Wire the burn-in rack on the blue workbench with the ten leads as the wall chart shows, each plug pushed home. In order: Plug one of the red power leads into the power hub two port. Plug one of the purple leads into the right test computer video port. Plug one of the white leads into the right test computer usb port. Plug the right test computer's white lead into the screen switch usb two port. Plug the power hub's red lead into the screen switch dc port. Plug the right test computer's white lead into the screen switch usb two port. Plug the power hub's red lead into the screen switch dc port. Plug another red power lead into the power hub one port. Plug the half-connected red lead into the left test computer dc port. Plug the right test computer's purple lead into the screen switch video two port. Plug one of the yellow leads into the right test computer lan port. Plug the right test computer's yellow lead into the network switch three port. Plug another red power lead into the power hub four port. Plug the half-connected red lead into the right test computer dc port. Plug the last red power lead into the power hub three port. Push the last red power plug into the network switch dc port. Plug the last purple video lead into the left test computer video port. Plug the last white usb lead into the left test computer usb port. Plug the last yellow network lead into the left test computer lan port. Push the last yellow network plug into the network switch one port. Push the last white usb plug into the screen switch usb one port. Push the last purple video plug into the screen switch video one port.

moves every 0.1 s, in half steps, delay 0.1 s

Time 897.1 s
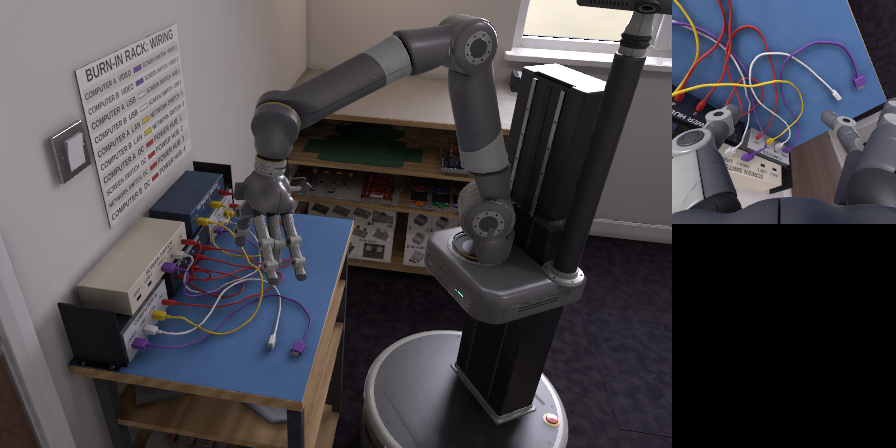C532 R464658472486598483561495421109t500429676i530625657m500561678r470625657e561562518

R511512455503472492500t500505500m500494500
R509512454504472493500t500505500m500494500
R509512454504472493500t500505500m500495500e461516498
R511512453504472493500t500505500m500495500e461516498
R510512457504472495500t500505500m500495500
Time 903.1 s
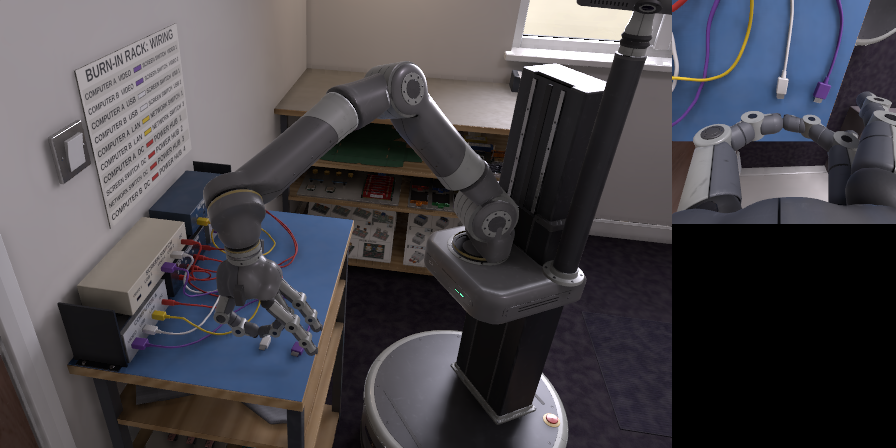C532 R470676434510599499599489489000t500487657i530604671m500507660r470604672e529581502

Ri500505497r500505497
Rt500501499i500503498r500503498
R500504500500506500500t500497500i500506496m500503499r500506496
R498508499500514500500t500492500i500511492m500511500r500512492
R498510499500516500500t500488501i500513490m500515500r500514490
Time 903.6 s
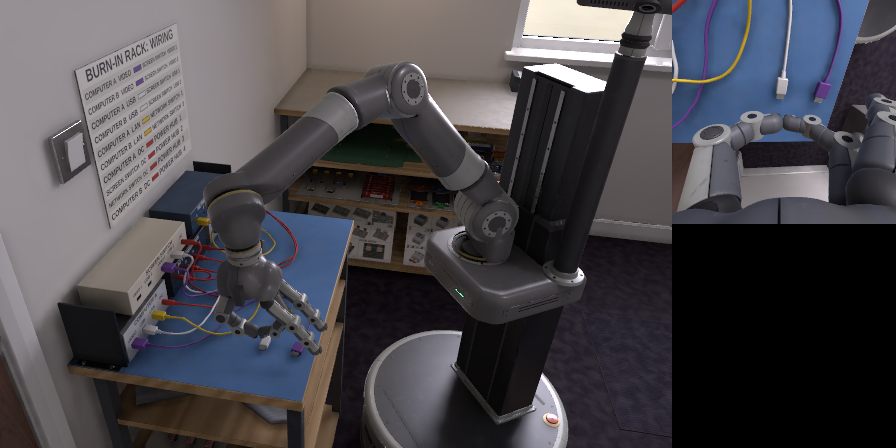C532 R469677434510599498598489484003t500484657i530613666m500510659r470614666e529581502

R500508500500512500500i500511492m500513501r500511491
R500504500t500494500i500507495
Rm500503500
Rr500503497
Rt500500501m500499500
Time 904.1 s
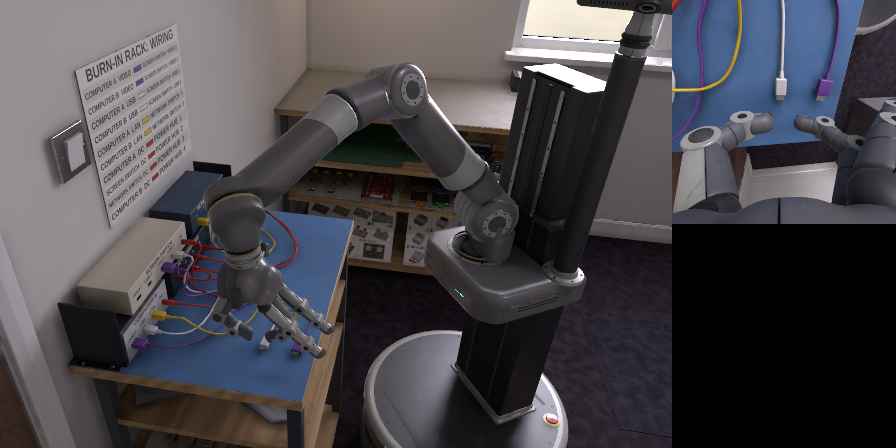C532 R469678434510599498597489479024t500475658i530623658m500522660r470622659e529581502

Ri500501499
Rt500501500
hold
Ri500502498
R501502503
R503512516
R504526531
R506534538
R506538534
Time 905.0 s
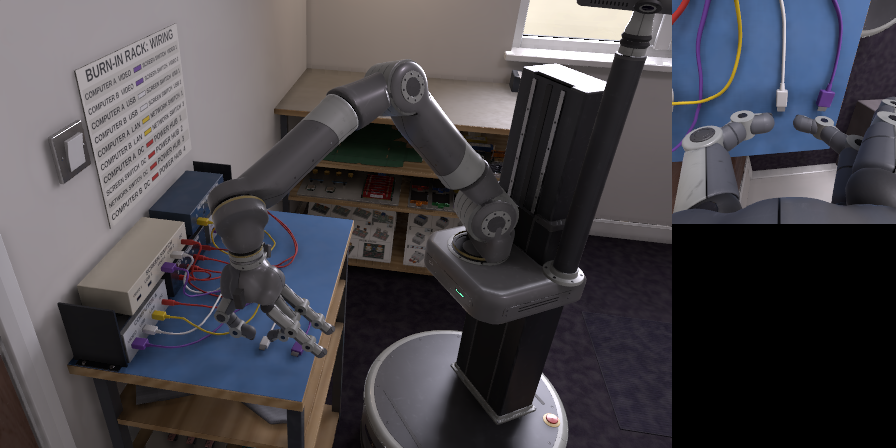C532 R470683440510599498597489479023t500476658i530623659m500522660r470622659e530580505

R504536520
R501532509
R501518503
hold
Rt500499502
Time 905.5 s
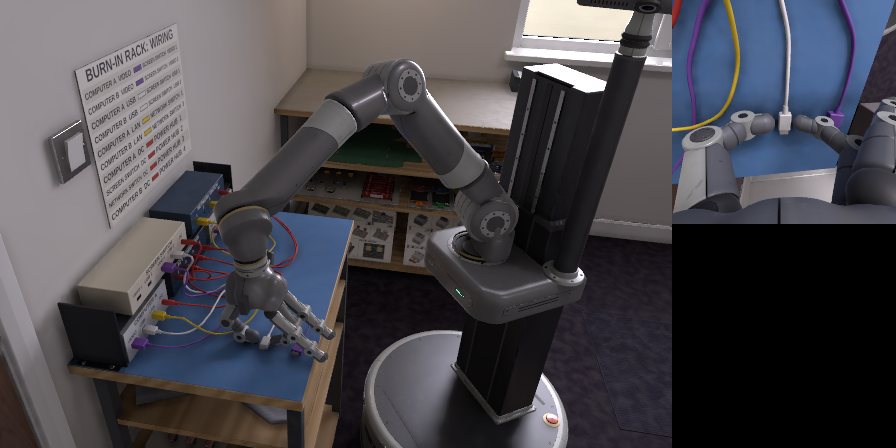C532 R470689442510600498597490479022t500476657i530623659m500522660r470622659e529580506

hold
Rt500502502i500502498m500496500r500503498
Rt500504501m500495500
Rm500495500
Rt500504501m500495500
Rm500495500
Rt500503501m500499500
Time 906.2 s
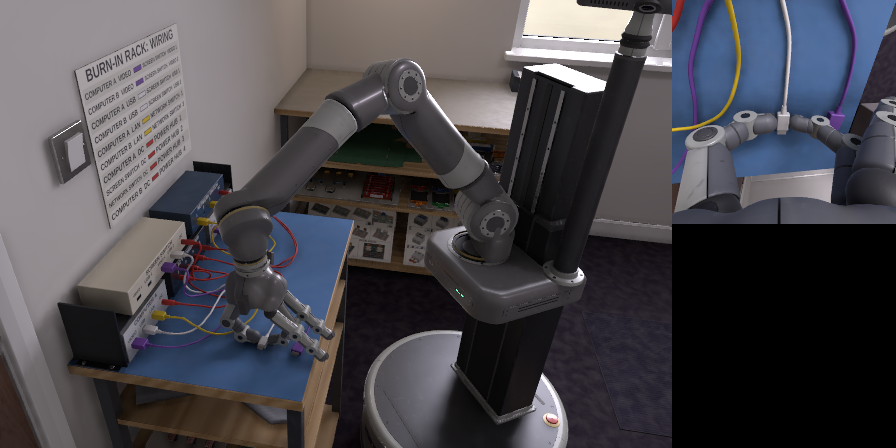C532 R470689442509600498597490479014t500480657i530622660m500516661r470624657e529580506

Rt500502499i500502498m500494497r500498502
Rt500505497i500498502m500488493r500493506
Rt500508495i500494505m500483490r500493506
R503506499i500492506r500492506
Rt500510496i500492506m500484492r500492506
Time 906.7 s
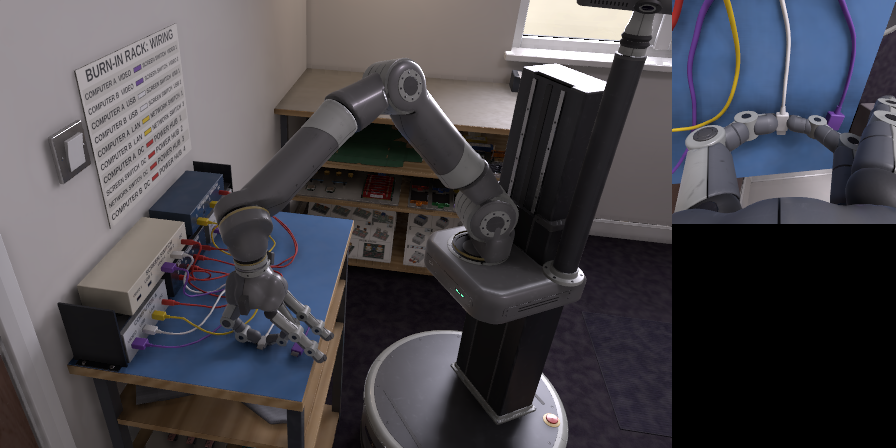C532 R470689442510600498597490478010t500480656i530613667m500513659r470616664e529580506

Ri500494504m500485492r500492506
Ri500498501r500492505
R503502499r500492505
R503484499i500502498r500492505
R503460499r500492505
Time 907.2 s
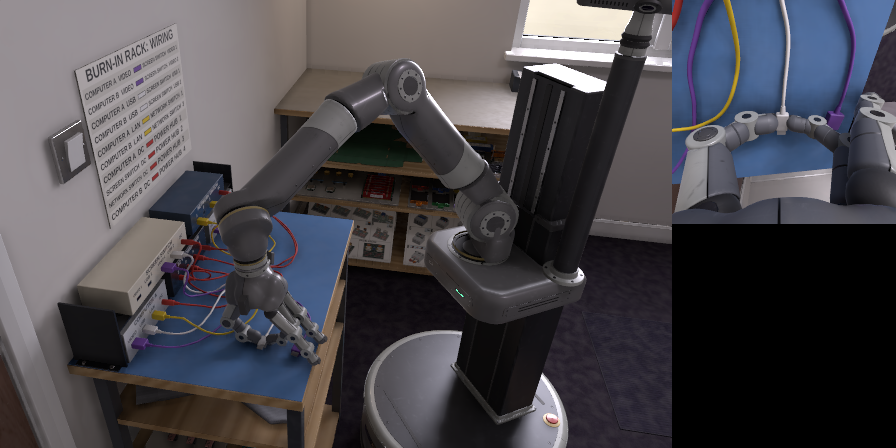C532 R471686442510599498597489479009t500481657i530603673m500513659r470604672e530580506

R502438501r500492504
R499430496
R497438476
R497452453500498500500r500497501
R495478431500494500500
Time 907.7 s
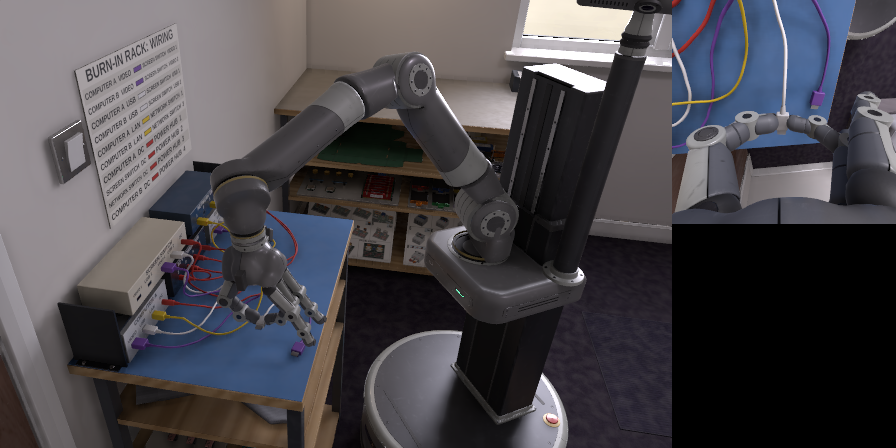C532 R470671437510599497597490479009t500481657i530602674m500513659r470597675e533578505

R494500418500494500500
R494516416500494500500
R497526425500496500500
R497540446500498500500
R495552465
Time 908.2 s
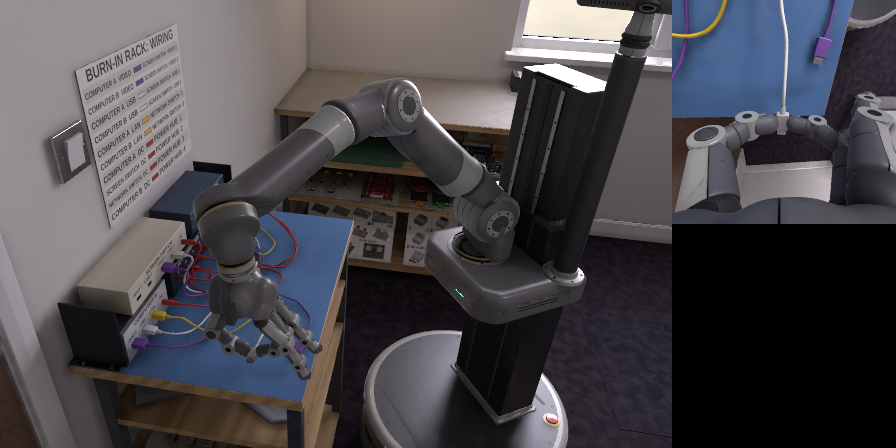C532 R469676417511599499598489484009t500481657i530602674m500513659r470595676e525588491

R494556473
R496552475
R496538475
R496520475
R499508483
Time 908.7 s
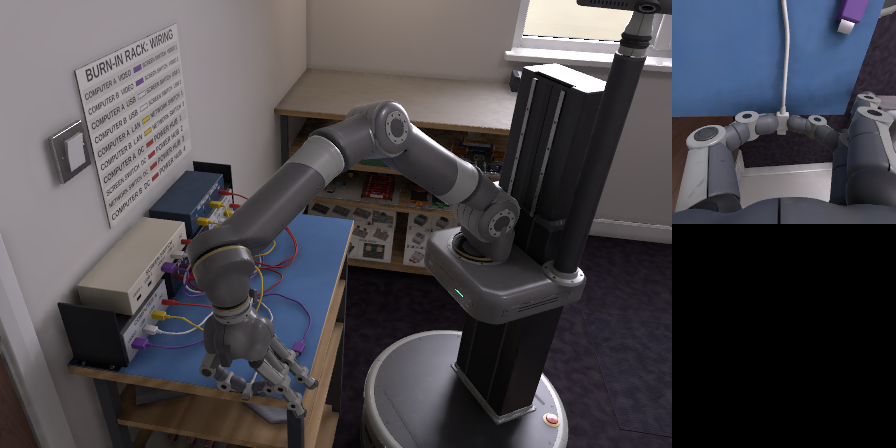C532 R468688409511599498598489484009t500481657i530602674m500513659r470595676e521596485

hold
hold
hold
hold
Rt500505497i500503498m500492496
Rt500500499i500501500m500499500
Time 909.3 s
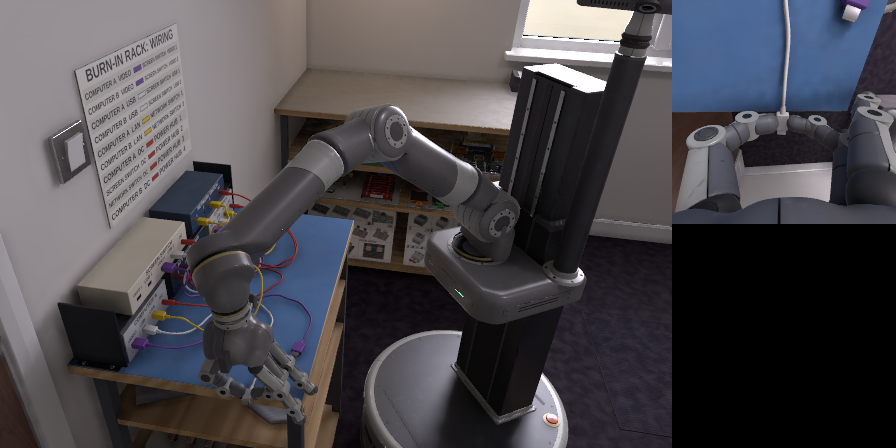C532 R468688409510599498598489484009t500481657i530602674m500513659r470595676e521596485

Rt500498500m500501500
Rt500497500m500502500
Rt500496500m500503499
Rt500495500i500507496m500506499r500508496
Rt500498500i500513491m500506500r500516491
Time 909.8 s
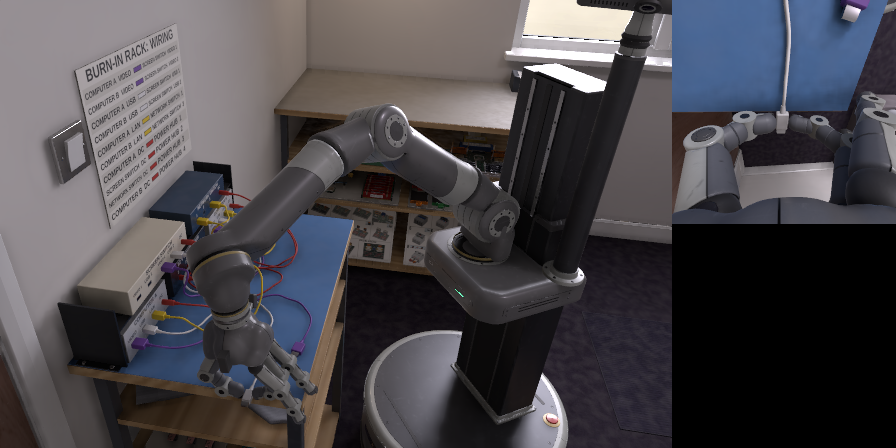C532 R468688409510599498598489484016t500477657i530602674m500517660r470595676e521596485

Rt500500501i500511492r500517490
Ri500510492r500516490
Ri500511491r500512492
R500492500i500510492r500510492
R500476500r500507494
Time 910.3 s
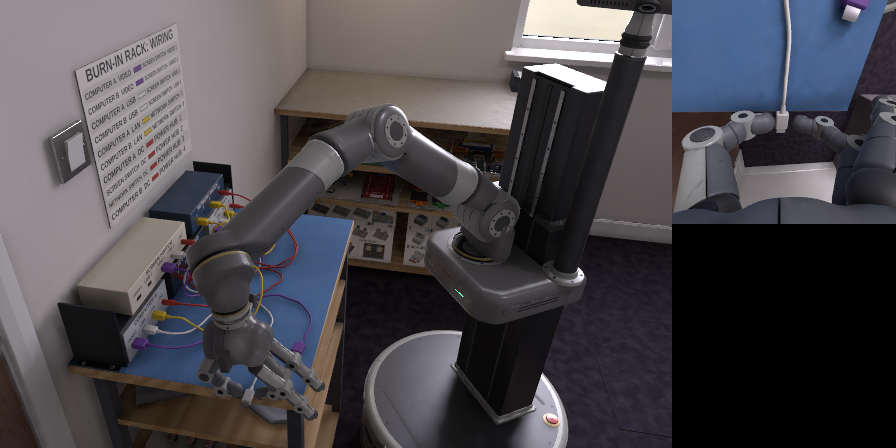C532 R468688409510599498598489484022t500476658i530620661m500522660r470618662e521596485

R498458499501500504500i500503497r500505496
R499450497503500511500
R499452496502500513500i500501499
R499462496503498511500
R498476499501500509500
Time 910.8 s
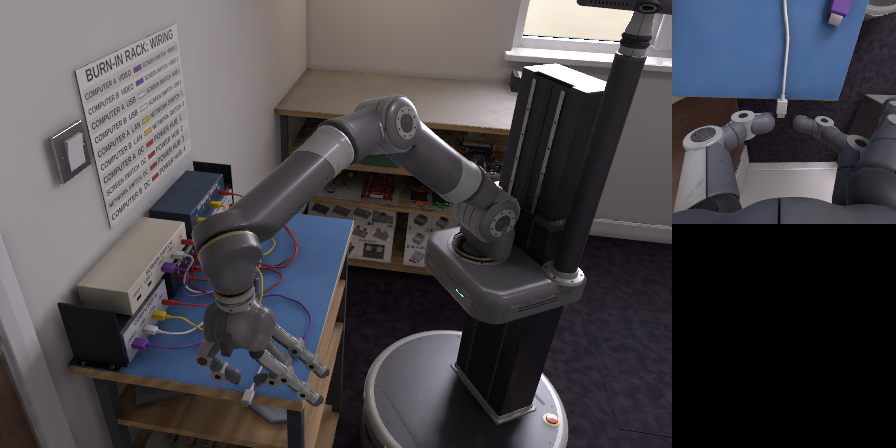C532 R467677408503600499599497484022t500476658i530624657m500522660r470625657e526590485

R500490500501500504500
hold
hold
hold
Rt500497503m500503503
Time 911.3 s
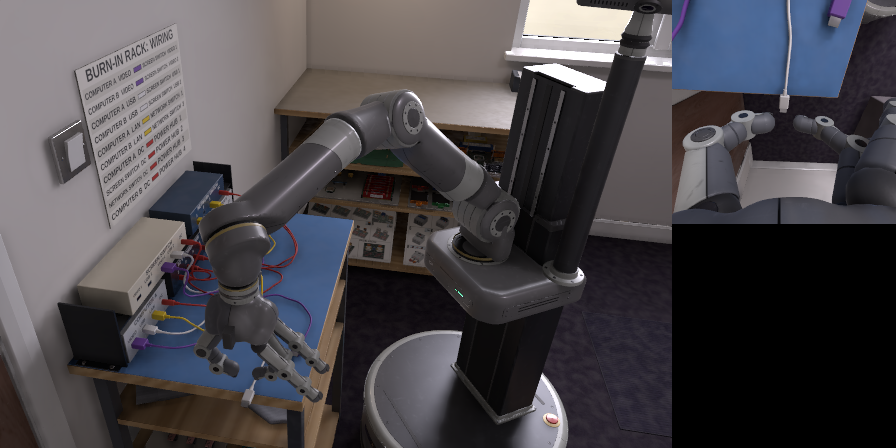C532 R467675408500600500599500484022t500476658i530625657m500522660r470625657e527589485

Rt500484514m500517514
Rt500458521m500542520
Rt500442516m500555515
Rt500448505m500548504
Rm500529497
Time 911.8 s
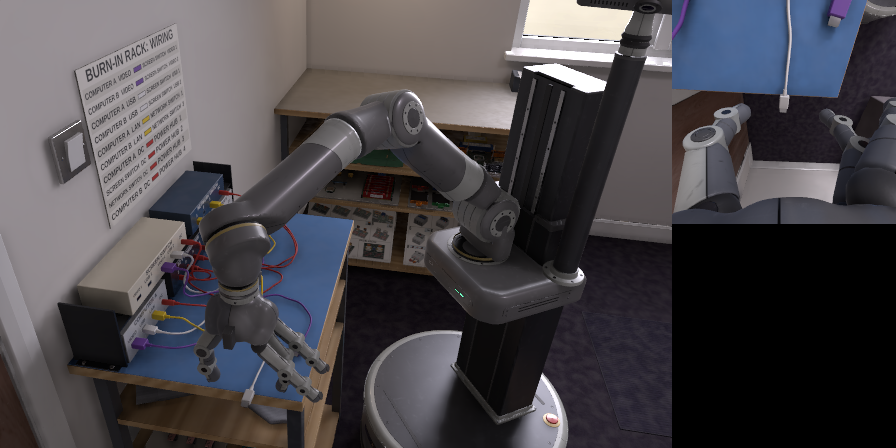C532 R467675408500600500599500484143t500416679i530625657m500583680r470625657e527589485

Rt500485495m500513497
Rt500495498
hold
Rt500507499m500491500
R500500500496500501500t500511499m500488500
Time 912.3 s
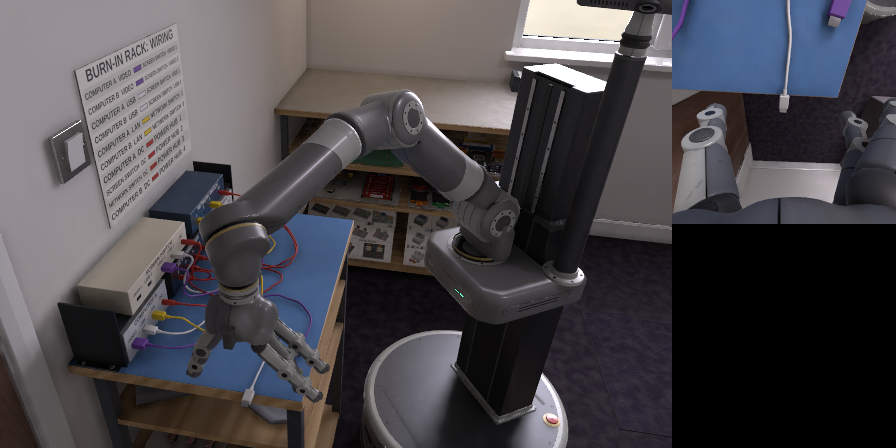C532 R467675408500600500599500484153t500410677i530625657m500588678r470625657e527589485

R499502502494500500500t500510499m500488500
R501502504492500499500t500509499m500489499
R501502503489498501500t500508500m500489500
R501502504487498500500t500507500m500488500
R499502504487498500500t500507500m500488500
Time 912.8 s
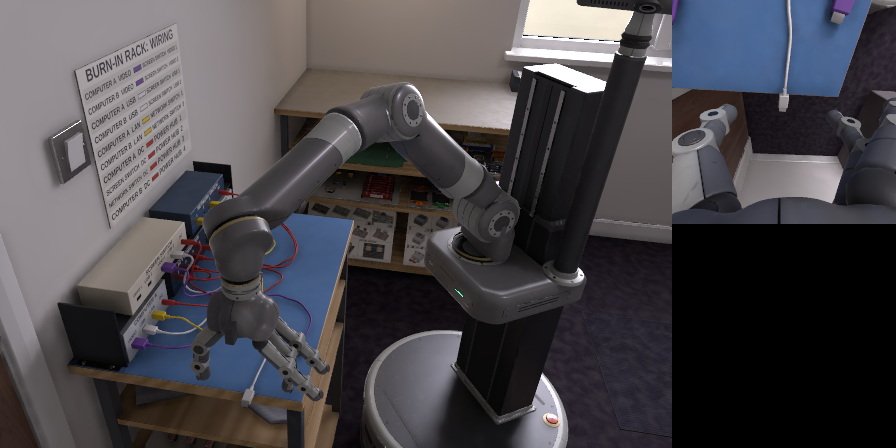C532 R467675409500600491599499485120t500425676i530625657m500568678r470625657e528586491

R499504504485498499500t500507500m500488500
R501504504483498501500t500508500m500488500
R500504506483498501500t500508500m500488500
R500506506483498501500t500509500m500488500
R498506506481498500500t500509500m500488500
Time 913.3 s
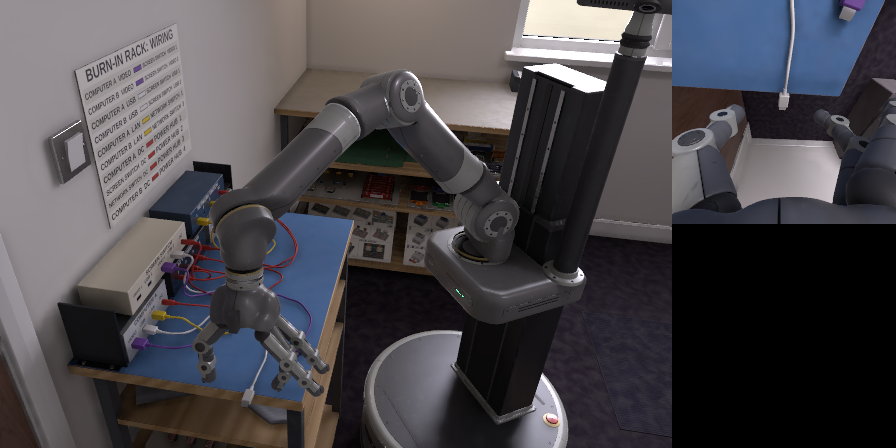C532 R467677410499597477599498487091t500435676i530625657m500549678r470625657e528583500

R500504506481498500500t500510500m500488500
R500504506481498500500t500510500m500488500
R501506504482498498500t500510500m500488500
R499506504482500498500t500509500m500488500
R499506504482500498500t500511500m500489500
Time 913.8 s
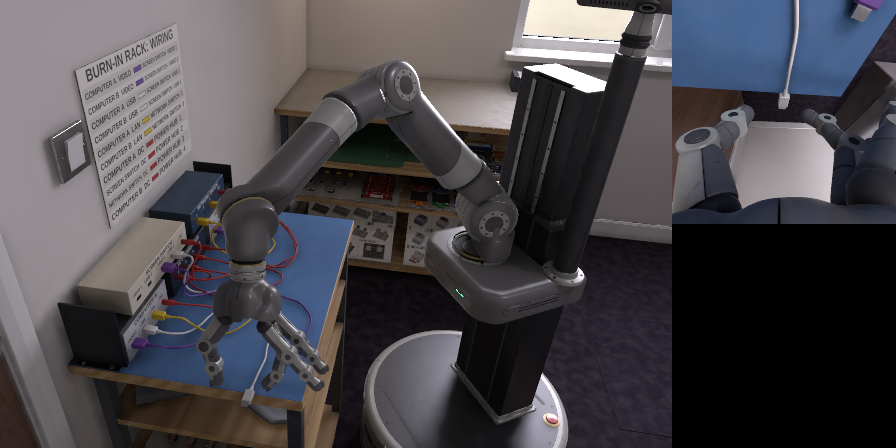C532 R467678410500592460599495489060t500449676i530625657m500531678r470625657e526582510

R501504504483498501500t500512500m500495500
R500504506485498501500t500512500m500496500
R501504504485500499500t500513500
R499504504488500498500t500513499m500498500
R499504504488498498500
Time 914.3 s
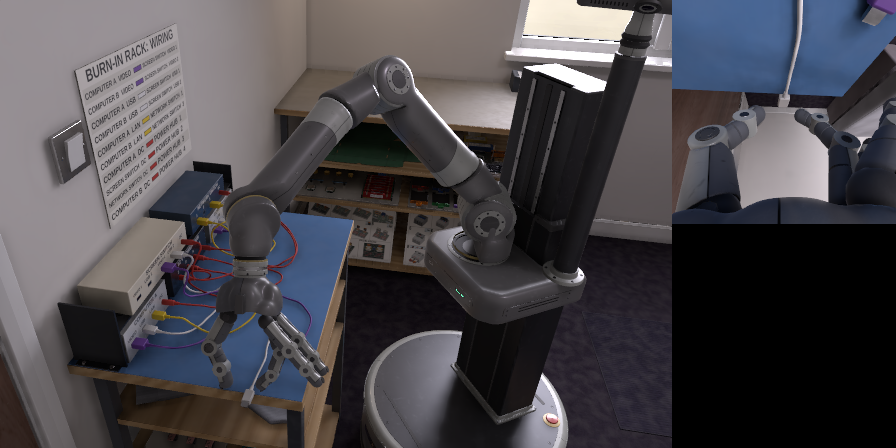C532 R467679411500586448599494490035t500466676i530625657m500524678r470625657e524583518

R501504503490498499500t500508497i500497503m500486495r500498501
R499504502492500499500t500503500i500501500m500499500r500500499
R500502500494500500500t500505499i500499501m500493498r500499500
R499502502494500500500t500513496i500497503m500484494r500495504
Rt500500501i500500499m500503501r500501499
